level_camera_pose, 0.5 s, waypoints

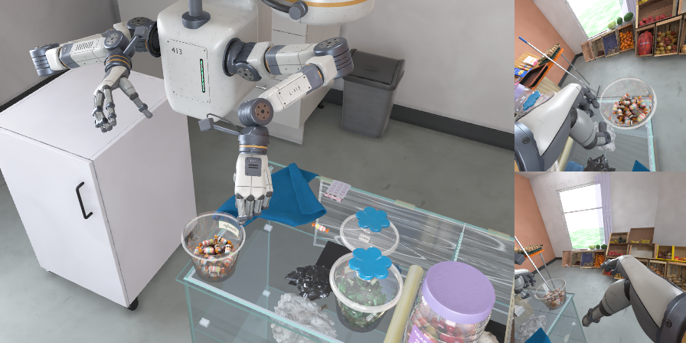R -290 662 983, 50 63 -59, -53 -32 -78, 96, tips 15 -12 123, 21 106 124, 4 106 125, -13 107 122, -28 104 102. L -33 775 780, -14 99 -8, -9 6 99, 17, tips 17 -24 106, 17 -69 108, 7 -44 74, -10 -40 66, -21 -39 59. Camera 910, 0 64 77, 100 -1 0
R428666496550563441447468422096t500500500i500500500m500500500r500500500l500500500 L492694445486599492491506599017t500500500i500500500m500500500r500500500l500500500

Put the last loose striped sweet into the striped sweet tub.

L522704460521597485539506592017
